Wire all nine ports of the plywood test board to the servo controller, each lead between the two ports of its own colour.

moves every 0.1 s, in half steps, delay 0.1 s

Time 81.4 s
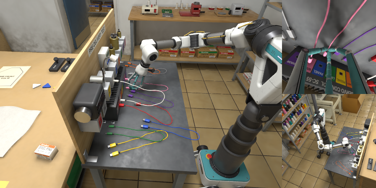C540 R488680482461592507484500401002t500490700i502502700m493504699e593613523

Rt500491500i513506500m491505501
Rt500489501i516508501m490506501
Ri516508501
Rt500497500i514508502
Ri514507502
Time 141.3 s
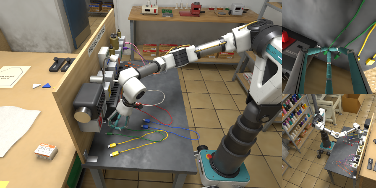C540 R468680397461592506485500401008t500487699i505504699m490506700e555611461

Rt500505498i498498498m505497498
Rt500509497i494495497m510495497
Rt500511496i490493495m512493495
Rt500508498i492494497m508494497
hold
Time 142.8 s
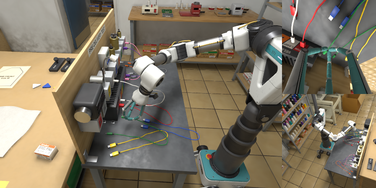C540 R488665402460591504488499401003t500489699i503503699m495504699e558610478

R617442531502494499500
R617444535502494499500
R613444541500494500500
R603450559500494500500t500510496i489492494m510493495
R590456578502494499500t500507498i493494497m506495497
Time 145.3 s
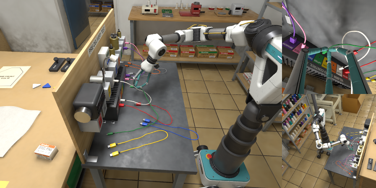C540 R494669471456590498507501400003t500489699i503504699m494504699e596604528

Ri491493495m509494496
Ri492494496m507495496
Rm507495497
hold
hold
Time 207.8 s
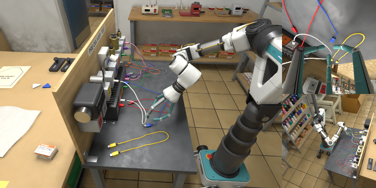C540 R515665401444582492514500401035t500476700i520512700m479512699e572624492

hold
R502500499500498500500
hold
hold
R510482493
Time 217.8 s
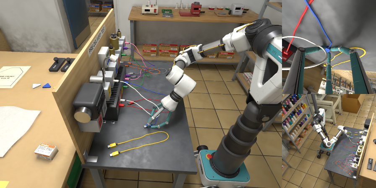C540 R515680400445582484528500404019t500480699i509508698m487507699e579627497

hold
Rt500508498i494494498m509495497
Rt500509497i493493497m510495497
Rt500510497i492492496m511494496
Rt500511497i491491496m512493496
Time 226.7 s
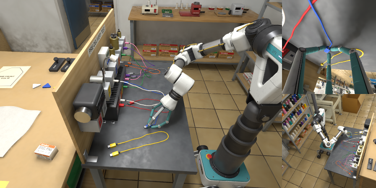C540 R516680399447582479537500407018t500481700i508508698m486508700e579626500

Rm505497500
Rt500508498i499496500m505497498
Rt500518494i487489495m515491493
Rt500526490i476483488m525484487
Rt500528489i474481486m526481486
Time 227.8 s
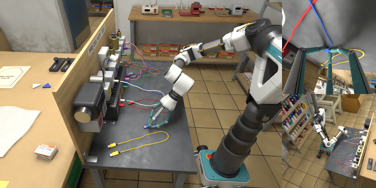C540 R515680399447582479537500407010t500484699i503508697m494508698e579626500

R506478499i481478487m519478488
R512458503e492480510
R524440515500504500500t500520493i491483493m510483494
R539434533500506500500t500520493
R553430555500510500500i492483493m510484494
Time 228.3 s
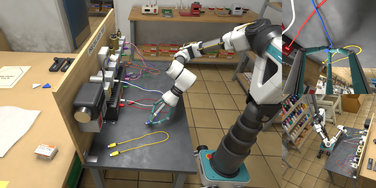C540 R518673401447582480535500406010t500483699i503507697m493506698e578623501

R562430573500514500500m510484494
R561430587500516500500e539456572
R551430593500516500500t500524491i489482492m512482492e545448576
R535432601503516501500t500527490i487480490m515480491e550440581
R521434605502516499500t500528489i484478488m518479489
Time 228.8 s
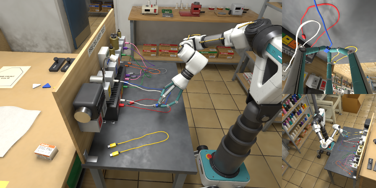C540 R530658420444582485525500403010t500482699i503506697m493506698e585615515

R501436609502516499500t500521493i493483494m509484495
R483438609500516500500i494483494m508484495
R462442601500516500500m507484495
R443444592500516500500
R419446574502516499500e511462519
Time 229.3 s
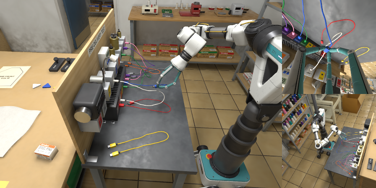C540 R527644445443582492513500401010t500481700i503506697m492505698e598602530

R402450560503516501500e487476501
R389456541503518501500e462488484
R383460529501518502500i495483495m507484495
R382462520501516502500
R388468515501514502500
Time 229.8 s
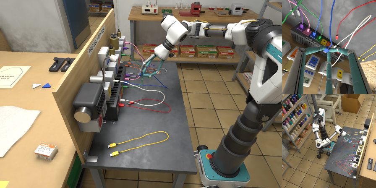C540 R503635457443582500500500400010t500481700i503505697m492505698e593597529

R406480512501512502500
R430492505501510502500
R461498502
R485498500
hold
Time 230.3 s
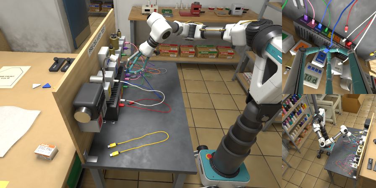C540 R486632460443582505493500400010t500481700i503505697m492505698e583597521

hold
hold
R487498495505500502500
R473498494510500502500
R464498492511500504500
R464498494511500504500
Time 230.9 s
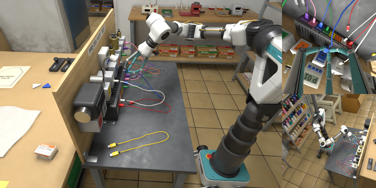C540 R484632460442581507493503400010t500481700i503505697m492505698e581597520

R468498497
R471498500
R473496499
R478496499
R486496498
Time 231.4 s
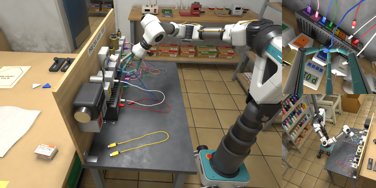C540 R476632460441580510492507401010t500481700i503505697m492505698e576597516

hold
Rt500525491i491481492m508483494
Rt500528490i488479490m511481492
Rt500530489i486478489m513479491
R496498500t500535486i482475486m517477488
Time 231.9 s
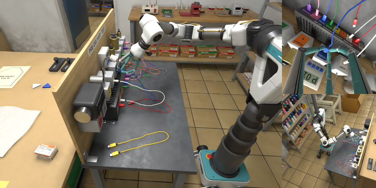C540 R474632460441580510492507401010t500481700i503505697m493505698e576597515

R491498500t500536485i480474484m520476486
R485498500i479473484m520475486
R482498499i480473484
R482496499m519475487
R483498501m518475488
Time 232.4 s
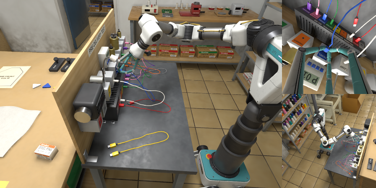C540 R473632460441580510492507401008t500481699i503505696m494504697e575597514

R485498500
Rt500537485i481473485m516475488
hold
hold
R499498498t500532487i487476489m509478492
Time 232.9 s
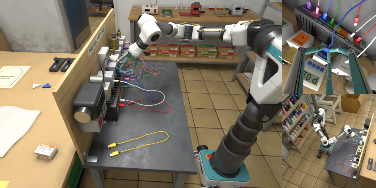C540 R472632460441580510492507401008t500481699i503504696m495504697e574597513

R505498498t500523492i488488493m506485495
R507498497t500508498i497494498m502495499
Rt500499500i501500500m501500500
Rt500499500i502500500m500501500
R503498497t500499500i502501500m499501500
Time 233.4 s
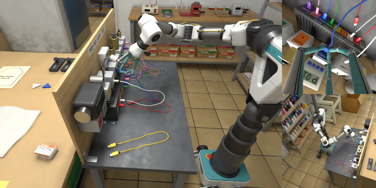C540 R472632460441580510492507401012t500478700i503505697m493505698e575597514

Rt500499500i502501500m498501500
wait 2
R504496498499500498500
R509496500495500489500e498490501
R515496504489498476500
R518496505488498468500t500501500i502500501m499501500
R518496505488498468500t500503499i502500500
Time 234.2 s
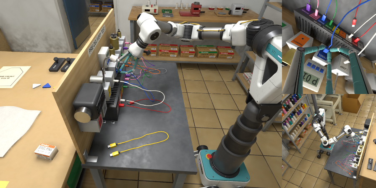C540 R474632460446584508493505400016t500477700i506507697m491506698e574596514

R512496503492498477500t500504499m499500499
R509496500495500489500
Rt500501500m500498499
R504496498t500501501i504500503m498499502
Rt500504501i502499503m500498502
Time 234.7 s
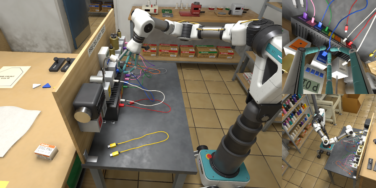C540 R477632460459591502494500400016t500481699i508507697m489508698e572594512

Rt500505500i500498502
Rt500506500i496497500m504497500
Rt500506500i495497500m504496500
Rt500501500i495497500m504496500
Ri495497500m505495499
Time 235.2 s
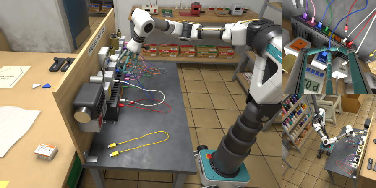C540 R477632460459591502494500400010t500487700i507504700m490508700e572594512

Ri495497500m506494499
Ri495497499m505495499
Ri495497499m504495499
Ri495498499m505495499
hold
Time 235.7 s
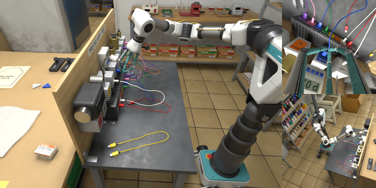C540 R477632460459591502494500400004t500486700i504501701m495505701e572594512

Rm506495499
Rt500503499m503497498
Rt500508497i489495495m509493495
Rt500513496i482491492m516489492
Rt500514495i481491491m517489492
Rm517489492
Ri481491491
hold
Rt500514495i480491491m517489492
Rm518488491
Rt500517494i477489488m521486489
R495494498t500521492i472486485m526484486
R489490496i471486485m526483486
R483490497
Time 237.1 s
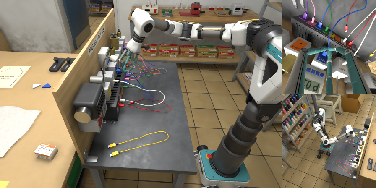C540 R477632461460591502494500400000t500488699i503499700m500503699e572594512

R479490496
R473492499
R471490500
R473492499i469486484
Rt500518493i466487483m517487489
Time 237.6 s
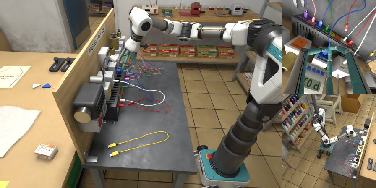C540 R475631460461592502494500400003t500490698i508499701m505501697e570593510

Ri465486483m518486489
hold
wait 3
R488496499
R499498498
R508498499
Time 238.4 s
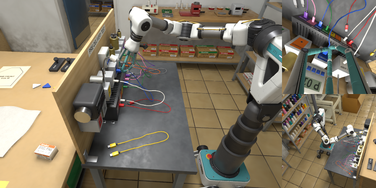C540 R475631460461592502493500400003t500492697i510498702m505501697e570593509

R516500497i464487482
R516500497
Rt500514495i468489485m514488491
Rt500508497i475493489m508492495
Rt500503500i482496493m502496499
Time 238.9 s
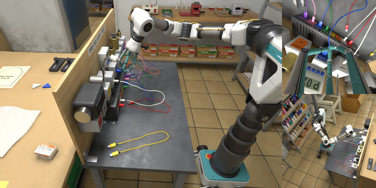C540 R476631460459591502494500400002t500492697i509498702m504501697e572594512

hold
Ri482496493
hold
hold
hold
Rt500503499i484496494m504495498
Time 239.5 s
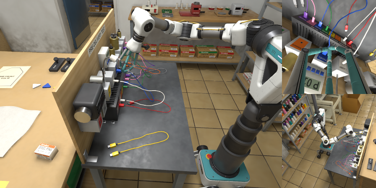C540 R477631460459591502494500400000t500491698i507499702m501502698e572594512

Rt500499500i492501496m498499500
Rt500495501i502506497m489504501
Rt500492502i507509498m486506502
Rt500492502i508507500m490505501
Rt500497500i506504500
Ri502501500
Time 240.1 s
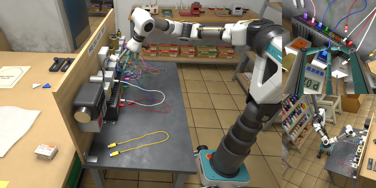C540 R477631460459591502494500400019t500483700i513508700m487508700e572594512

hold
R507490497
R517478494
R531466490501496502500t500495500i504502500m496502500
R543466483500490504500t500494500i505503500m495503500
R550476475499482507500
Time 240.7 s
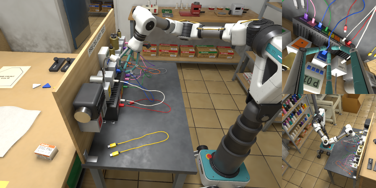C540 R479629460459591502495500400023t500482699i515509700m485509700e573593513

R549492467498472510500
R544506461499464512500
R539518460497460512500
R532530464497462512500
R523550474497468512500
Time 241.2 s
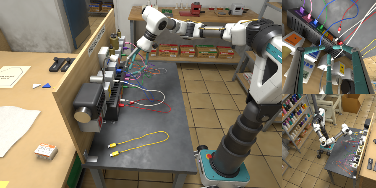C540 R489627452453588491516499401032t500478699i519511700m481511700e579595519

R515570484498472510500
R508586494500474509500
R504592500499476507500
R503594501499480507500
R501592502498486505500
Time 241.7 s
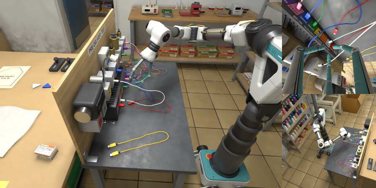C540 R491643448449584479538500408032t500478699i519511700m481511700e589603524

R500592500
R500586500499496503500e521526504
R502572499
R503552501
R502528499
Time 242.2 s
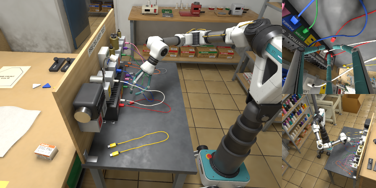C540 R491663449449582475544500410032t500478699i519511700m481511700e595610525

hold
hold
hold
R501514497500496500500t500499500i501501500m499500500
R503530497500492500500
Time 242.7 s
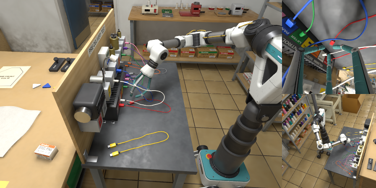C540 R491667449449582475544500410032t500478699i519511700m481511700e596611525

R501542493500490500500
R502542490500492500500
R500536485
R501532482500498500500
R502528484
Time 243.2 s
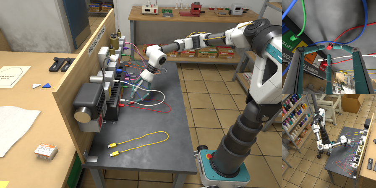C540 R491676447450582472549500413034t500477699i520512700m480511700e596615524

R503526492
R503518497
hold
Ri508501502
Rt500502501i505499503m504499500
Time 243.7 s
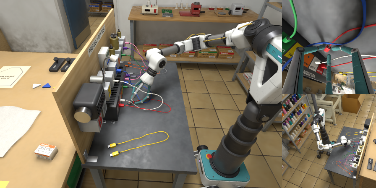C540 R491679446450582472550500413029t500477699i513510697m480511700e596617522

Rt500504500i502498502m505498499
Rt500505500m505497500
Rt500506500i501498502m505497500
Rt500505500i501498502m504498500
Rt500500499i506500502m505497500
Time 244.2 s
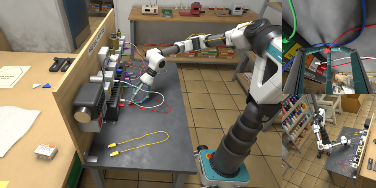C540 R491680446451582472550500413018t500482700i509508698m486508700e596617522

Rt500499499m505497500
Rt500511497i494493498m511494496
Rt500521494i483487493m521488490
Rt500528490i473482487m529483484
hold
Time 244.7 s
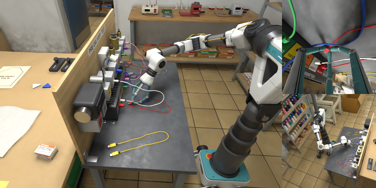C540 R491680446450582472550500413011t500483699i505508697m494507698e596617522

hold
hold
hold
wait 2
R504498498
R503480503
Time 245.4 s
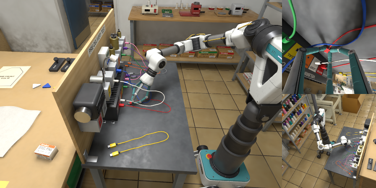C540 R491680446450582472549500413010t500484699i503508697m495507697e596617522

R506458508
R509434511t500523491i483484490m520484489
R514420511501504497500t500519493i488487493m515487492
R520406511501508493500
R528400509501512488500e492454517
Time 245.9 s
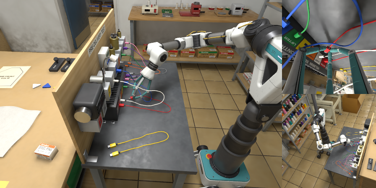C540 R493669448451583473548500412010t500484699i504508697m495508697e597613525

R545402508501514487500
R567414503501516487500
R591442496502516486500
R607466489502516486500
R616486485502516484500t500522493i484485492m518485491
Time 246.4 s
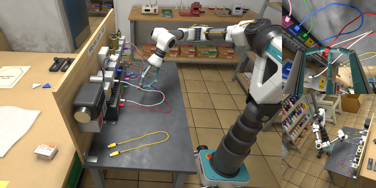C540 R506652450456587479538496407010t500484699i504508697m495508697e597604529

R619494481502518484500t500524492i482484490m521483489
R617498473502518484500t500527490i479482488m524482487
R614498461502516484500t500524491i482484490m521483489
R599498438501514488500t500526490i479482488m523481487e477510484
R580498415502512495500e448522462
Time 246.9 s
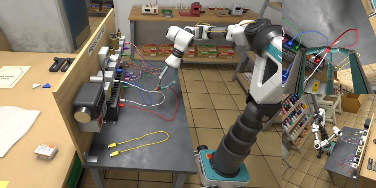C540 R533651445464592485524494403010t500484699i504508697m495508697e601603532

R553494395502512499500t500523491i482484490m519484489
R529492384502510504500t500519493i487487493m514486492
R510490377502510505500t500519494
R497488376502508505500
R486486377501508506500
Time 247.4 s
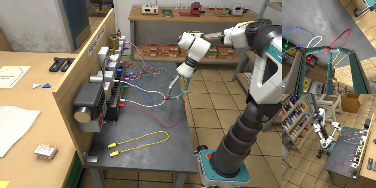C540 R541650421461592489516495401010t500484699i504508697m495508697e582610515

R474482380501508508500e417508380
R461478384501510508500
R448472385501510508500
R435468391501510508500
R427464397502508510500
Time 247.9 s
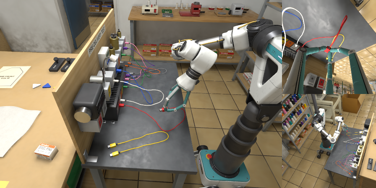C540 R532646395456590493509497400010t500484699i504508697m495508697e562612486

R421462402502508510500
R417462404500510511500t500521493i486486492m516486492
R412462408500510509500t500523492i483484491m519484490
R409464411500510509500t500526491i480483489m522482488
R402466424500508511500t500527490i478482488m523481487
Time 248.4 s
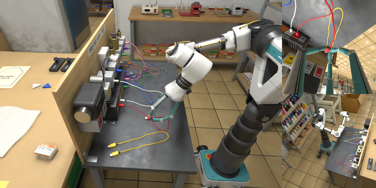C540 R513637374450587498501499400010t500484699i504508697m495508697e553605461

R396468435500508511500
R389474454500508511500
R387480470500508511500
R403490485501508508500
R427498494501506506500
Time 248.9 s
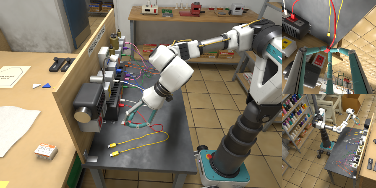C540 R488632363445583503494500400010t500484699i504508697m495508697e549596445

R457500497
R482500499t500519493i487487493m515486492
Ri488487493m514486492
hold
Ri487487493
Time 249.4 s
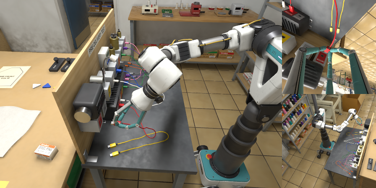C540 R480632363443582504493500400010t500484699i504508697m495508697e549594442

R499498498501500502500
R488498499502502504500
R473496499503504503500
R464496499504504505500
R463496497503504503500
R469496499
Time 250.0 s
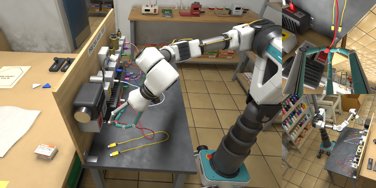C540 R476632363442581507491502400010t500484699i504508697m495508697e549593440

R471496500
R473496499501500502500
R476498500
R485498500
hold
